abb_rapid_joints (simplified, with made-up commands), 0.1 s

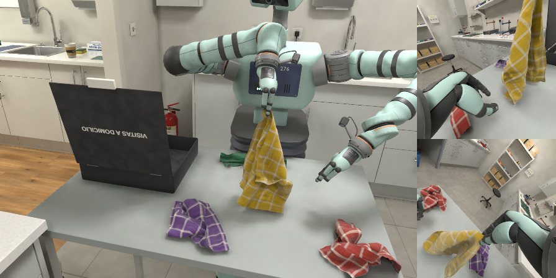R joints 99 38 -57 102 108 -126 122, 503 -12 303, 0 0 -100, 100 0 0, 0, tips 8 36 105, 14 42 105, 5 39 53. L joints 96 75 -108 109 128 -13 18, 497 152 121, -20 -54 -82, -94 34 0, 11, tips 13 -23 104, 13 -56 105, 5 -36 62. Torso joints 252. Base. Camera 1310 -8 598, -89 -18 -43, -20 98 1
T_ROB_R: MoveAbsJ [99.0,38.2,-56.5,101.6,108.1,-125.6,121.9], v10, fine, tool0;
T_ROB_R: g_MoveTo 0.0;
T_ROB_R: Set_thumb [8.3,35.6,105.2];
T_ROB_R: Set_index [14.5,41.7,105.1];
T_ROB_R: Set_middle [5.0,38.6,53.0];
T_ROB_L: MoveAbsJ [96.4,74.7,-108.5,109.2,128.2,-13.2,18.4], v10, fine, tool0;
T_ROB_L: g_MoveTo 10.8;
T_ROB_L: Set_thumb [13.1,-22.6,104.3];
T_ROB_L: Set_index [12.9,-56.0,105.2];
T_ROB_L: Set_middle [5.3,-36.1,62.2];
Set_torso [251.7];
Set_base [0.0,0.0,0.0];

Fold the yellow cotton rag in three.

T_ROB_R: MoveAbsJ [97.1,38.2,-53.8,102.3,107.4,-125.4,117.8], v150, fine, tool0;
T_ROB_R: Set_thumb [14.4,52.6,100.0];
T_ROB_R: Set_index [16.5,28.4,99.5];
T_ROB_R: Set_middle [5.1,38.0,53.2];
T_ROB_L: g_MoveTo 11.0;
T_ROB_L: Set_thumb [13.2,-22.1,104.4];
T_ROB_L: Set_index [13.1,-56.3,105.2];
T_ROB_L: Set_middle [5.2,-36.3,62.2];
Set_base [0.1,0.0,0.0];
